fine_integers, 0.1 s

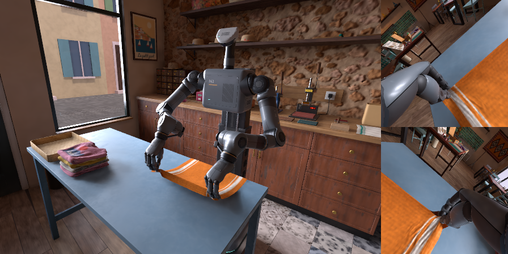R 594 -61 93, -2 2 -100, 100 8 -2, 0, tips 14 42 124, 24 55 125, 6 55 126, -13 49 121. L 587 253 92, -2 -1 -100, -99 12 2, 0, tips 15 -36 124, 24 -50 125, 6 -50 126, -13 -48 121. Base. Camera 1161 581 562, -75 -59 -30, -62 79 2
59399,-6097,9275,-21097,-22935,21,0,1439,4225,12363,2423,5530,12466,560,5537,12567,-1269,4852,12146,58740,25292,9217,20703,-23258,-76,0,1531,-3609,12420,2369,-4967,12469,560,-5033,12619,-1264,-4793,12118,0,0,0

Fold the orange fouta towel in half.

59395,-6127,9285,-21094,-22941,23,49,2187,7751,10554,2254,3673,11599,560,4180,11920,-1289,4873,12129,58739,25317,9225,20698,-23261,-79,0,2147,-7326,10595,2170,-2770,11368,560,-3679,11862,-1308,-4783,12120,3,0,-6
